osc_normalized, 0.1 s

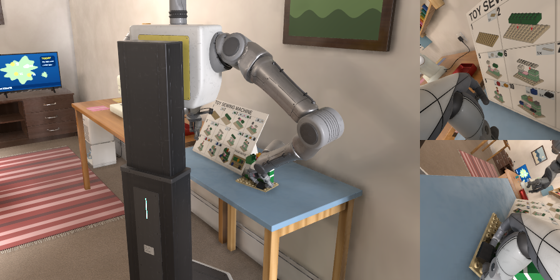R 256 -260 14, 41 -10 -91, 24 97 0, 17, tips 16 26 121, 19 70 122, 7 48 68, -11 47 60. L 412 158 112, 0 0 -100, -87 -50 0, 29, tips 15 -19 122, 17 -81 123, 7 -47 80, -11 -44 71. Base. Camera -1109 -825 687, 82 49 -31, 51 -86 -1

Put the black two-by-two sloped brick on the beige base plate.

[0.001, 0.000, 0.033, 0.000, 0.000, 0.000, 0.66, -0.001, -0.007, 0.000, -0.002, 0.006, -0.002, 0.000, 0.000, 0.000, 0.000, 0.000, 0.000, 0.000, 0.000, 0.000, 0.000, 0.000, 0.000, 0.46, 0.000, 0.000, 0.000, 0.000, 0.000, 0.000, 0.000, 0.000, 0.000, 0.000, 0.000, 0.000, 0.000, 0.000, 0.000]
